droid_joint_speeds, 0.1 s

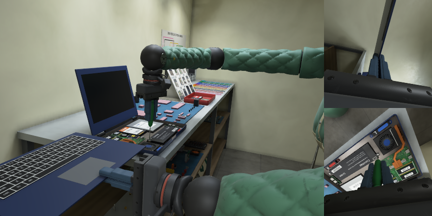R joints 89 7 -89 88 -92 91 101, 734 225 106, 0 -1 -100, 34 94 -1, 17. L joints 61 98 -92 122 -56 -39 48, 654 614 87, 100 0 0, 0 0 100, 3. Torso joints 594. Base. Camera 392 999 343, 35 -91 -23, -93 -37 6

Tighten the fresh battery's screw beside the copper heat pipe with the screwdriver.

[0.00, 0.00, 0.00, 0.01, 0.00, 0.00, 0.01, 1.00, 0.00, 0.00, -0.01, 0.00, -0.01, -0.01, 0.01, 1.00, 0.001, 0.000, 0.000, 0.00]
